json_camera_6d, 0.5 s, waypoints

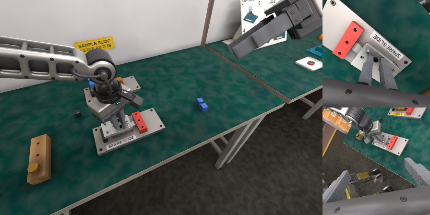R 145 -114 290, -74 47 48, 31 -39 87, 110. L -134 52 491, 1 68 73, -61 58 -54, 15. Base. Camera 1285, 0 -69 -73
{"right": {"position": [0.145, -0.114, 0.290], "rotation": [-0.593, -0.793, -0.140, 0.313, -0.387, 0.867], "gripper": 0.110}, "left": {"position": [-0.134, 0.052, 0.491], "rotation": [0.790, 0.444, -0.422, -0.613, 0.579, -0.538], "gripper": 0.015}, "base": [0.000, 0.000, 0.000]}

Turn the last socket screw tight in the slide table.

{"right": {"position": [0.145, -0.114, 0.290], "rotation": [-0.593, -0.793, -0.140, 0.313, -0.387, 0.867], "gripper": 0.110}, "left": {"position": [-0.134, 0.051, 0.491], "rotation": [0.906, -0.308, 0.290, 0.423, 0.659, -0.622], "gripper": 0.015}, "base": [0.000, 0.000, 0.000]}
